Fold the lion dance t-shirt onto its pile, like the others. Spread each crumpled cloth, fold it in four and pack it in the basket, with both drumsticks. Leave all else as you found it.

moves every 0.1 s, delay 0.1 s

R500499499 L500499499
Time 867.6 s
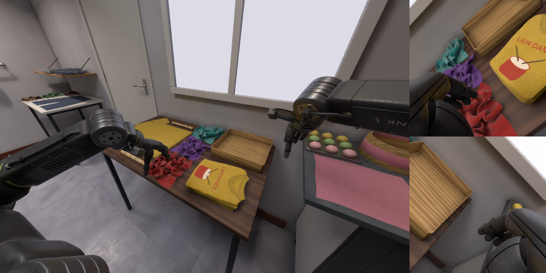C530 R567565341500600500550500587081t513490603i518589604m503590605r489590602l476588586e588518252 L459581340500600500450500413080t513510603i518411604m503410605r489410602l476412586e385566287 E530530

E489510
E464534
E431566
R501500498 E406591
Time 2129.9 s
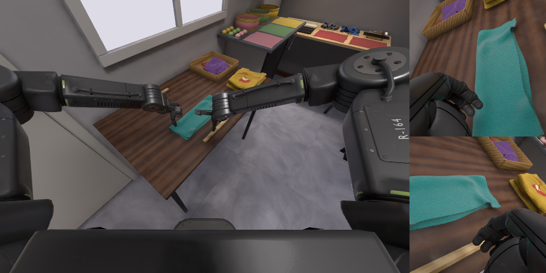C554 R509617349490599495517507598049t513508604i518569605m503570605r489570602l477571591e575540306 L469617355510599490478492403048t513491604i518430605m503431605r489430602l477428591e403540297 E500554

R467506505503512505500 L486505521500515492500e493522498
R468507506503512505500 L487505521500515493500e496524500
R470508507503511504500 L489506520500515493500
R472510508503511503500 L491506518500515494500
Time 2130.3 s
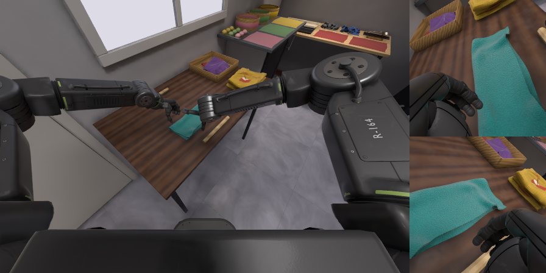C554 R498619351484599499529505596049t513508604i518569605m503570605r489570602l477571591e566543309 L464618362516598487463494407048t513491604i518430605m503431605r489430602l477428591e400545295 E500554

R474510510503510503500 L493508517500515495500
R476511510502510502500 L495508515500514496500
R479512511502509501500 L497509514500514497500
R482514511501508501500 L499510513500513498500
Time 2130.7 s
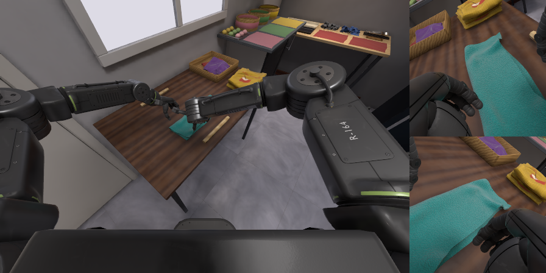C554 R490622354481598504539504592049t513508604i518569605m503570605r489570602l477571591e556548310 L462621367519597483448495414048t513491604i518430605m503431605r489430602l477428591e401553296 E500554

R484517511501507501500 L501513511500512499500
R486520510501507501500 L502517510501511499500
R487521508501506500500 L503522508501509500500
R489522507501505500500e479528497 L503527507501508500500
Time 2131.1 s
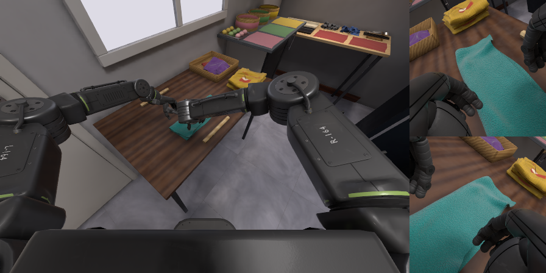C554 R485626357481598506546504589049t513508604i518569605m503570605r489570602l477571591e548554310 L461624371519596481439496421048t513491604i518430605m503431605r489430602l477428591e406560299 E500554

R491520505500504500500e484528496 L503529506500507500500
R493518504500504500500e488526495 L504527505500506500500
R496512503 L503519503
hold
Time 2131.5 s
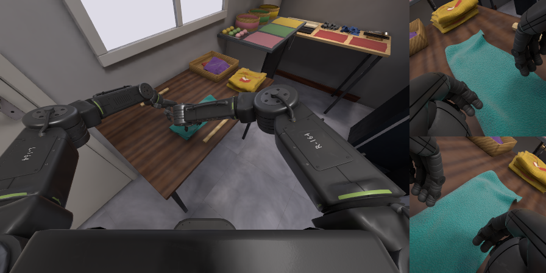C554 R481634360482598507551504586049t513508604i518569605m503570605r489570602l477571591e543561309 L462633374517596479431496427048t513491604i518430605m503431605r489430602l477428591e412568301 E500554

hold
L501500498
hold
hold
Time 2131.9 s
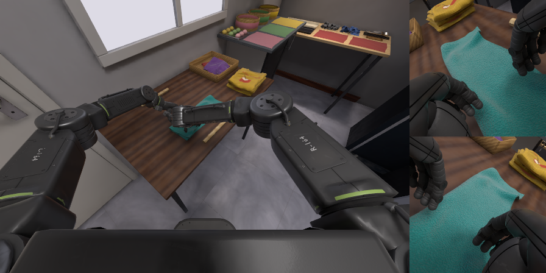C554 R480636360482598507552504585049t513508604i518569605m503570605r489570602l477571591e541564309 L462636374517596479430497429048t513491604i518430605m503431605r489430602l477428591e414570302 E500554

hold
hold
R502499499
hold
L502498499
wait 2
L501499499
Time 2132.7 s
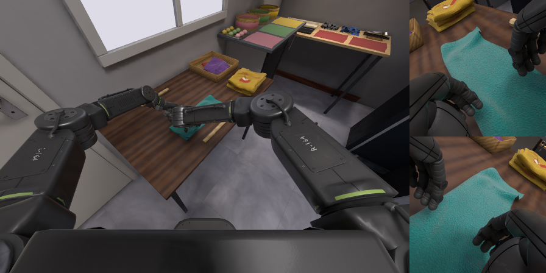C554 R481636360482598507552504585049t513508604i518569605m503570605r489570602l477571591e541564309 L463636374517596479430497428048t513491604i518430605m503431605r489430602l477428591e414570302 E500554

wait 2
R501502498501500500500 L501502498501500500500
R502505498502500499500e501510498 L501505497502500499500
R502509497503500498500e500514497 L501508496503500498500
R502510497504500497500e500516496 L502510495504500498500
R502510497504500497500e499516496 L502510496504501497500
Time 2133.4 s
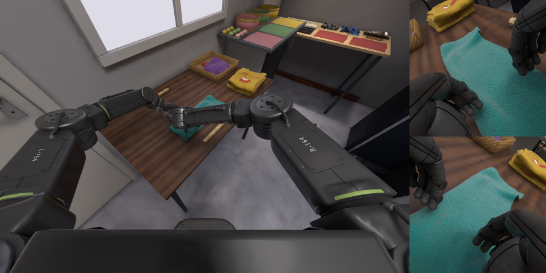C554 R481637360482598508552502585049t513508604i518569605m503570605r489570602l477571591e541566308 L463637374517596480430498429048t513491604i518430605m503431605r489430602l477428591e413571301 E500554

R502509496504500498500e498515497 L502509496504501498500
R501506497 L501506497
L501503497502500499500
hold
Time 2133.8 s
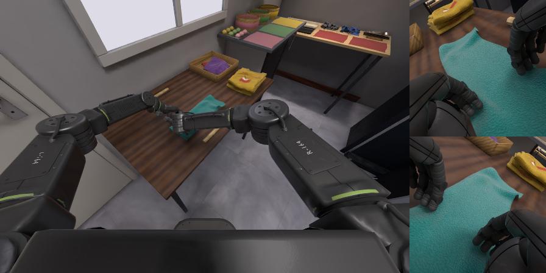C554 R481640360485598512552497585049t513508604i518569605m503570605r489570602l477571591e541570308 L463640373520597484430503429048t513491604i518430605m503431605r489430602l477428591e412573300 E500554

R501500499
hold
hold
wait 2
R501500499 L501500499
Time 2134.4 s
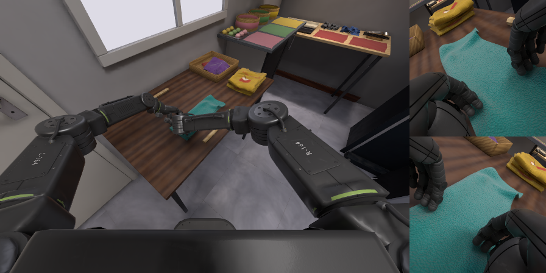C554 R481641360485598513552497585049t513508604i518569605m503570605r489570602l477571591e541570307 L463641373520597485430504429048t513491604i518430605m503431605r489430602l477428591e412573299 E500554

R501501499 L502502498
L502503498
R501501499 L502504498
L502504498
R500501499 L502504498
